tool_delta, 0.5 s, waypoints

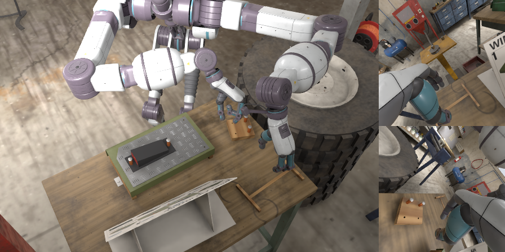R 151 1114 901, -8 93 -35, 93 -6 -36, 16, tips 22 33 153, 23 83 154, 9 55 93. L 271 1049 684, -9 99 15, -52 -17 84, 68, tips 22 -13 153, 33 -102 155, 9 -102 154. Base. Camera 1255, 0 79 61, 100 0 0

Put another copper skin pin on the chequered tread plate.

R565572523488503475499t500499500i500500500m500500500 L500500501500500500501t500500500i500500500m500500500 B500500500
